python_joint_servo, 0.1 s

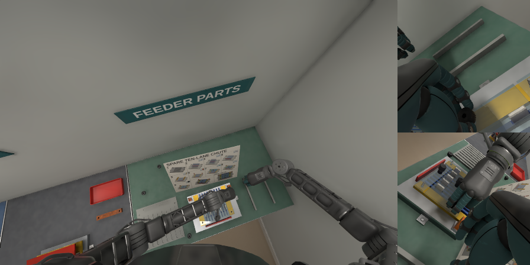R joints -6 59 -38 97 89 -59 -105, 247 -302 139, 0 0 -100, -38 93 0, 28, tips 15 25 124, 24 68 125, 7 69 125, -10 40 66. L joints -2 3 -69 74 2 -34 -6, 165 -169 59, 0 0 -100, -29 96 0, 16, tips 16 -31 124, 24 -63 125, 6 -62 125, -10 -43 56. Torso joints 734. Base. Head 0 69. Camera 216 0 992, 36 0 -93, 0 -100 0
right.servo_j([-0.105, 1.031, -0.671, 1.700, 1.557, -1.038, -1.834])
right.gripper.move(0.028)
right.move_thumb(0.015, 0.025, 0.124)
right.move_index(0.024, 0.068, 0.125)
right.move_middle(0.007, 0.069, 0.125)
right.move_ring(-0.010, 0.040, 0.066)
left.servo_j([-0.043, 0.050, -1.205, 1.290, 0.037, -0.585, -0.104])
left.gripper.move(0.016)
left.move_thumb(0.016, -0.031, 0.124)
left.move_index(0.024, -0.063, 0.125)
left.move_middle(0.006, -0.062, 0.125)
left.move_ring(-0.010, -0.043, 0.056)
torso.move(0.734)
base.move(0.000, 0.000, 0.000)
head.move(0.000, 1.201)

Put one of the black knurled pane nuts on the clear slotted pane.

right.move_thumb(0.015, 0.026, 0.124)
left.servo_j([-0.042, 0.047, -1.205, 1.281, 0.037, -0.578, -0.104])
left.gripper.move(0.001)
left.move_thumb(0.016, -0.038, 0.122)
left.move_index(0.024, -0.059, 0.124)
left.move_middle(0.005, -0.059, 0.123)
head.move(0.002, 1.198)
